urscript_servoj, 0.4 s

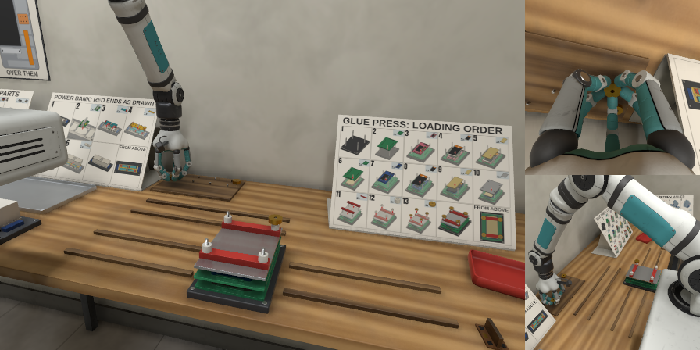R joints 2 51 94 1 36 -50, 628 -17 41, 0 1 -100, 68 74 1, 21, tips 0 -18 145, 18 -6 146, 12 14 146, -11 15 145, -18 -6 145. Torso joints 737. Base. Camera -199 -474 361, 93 19 -32, 21 -98 4
servoj([0.0345, 0.8824, 1.6333, 0.0138, 0.6218, -0.8742])
rq_move(221)
set_thumb([0.000, -0.018, 0.145])
set_index([0.018, -0.006, 0.146])
set_middle([0.012, 0.014, 0.146])
set_ring([-0.011, 0.015, 0.145])
set_little([-0.018, -0.006, 0.145])
set_torso([0.737])
set_base([0.000, 0.000, 0.0000])

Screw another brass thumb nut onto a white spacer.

servoj([0.0501, 0.8592, 1.6592, 0.0141, 0.6197, -0.8900])
rq_move(245)
set_thumb([0.000, -0.006, 0.139])
set_index([-0.001, 0.000, 0.135])
set_middle([-0.001, 0.000, 0.135])
set_ring([0.001, 0.000, 0.135])
set_little([-0.002, 0.000, 0.136])
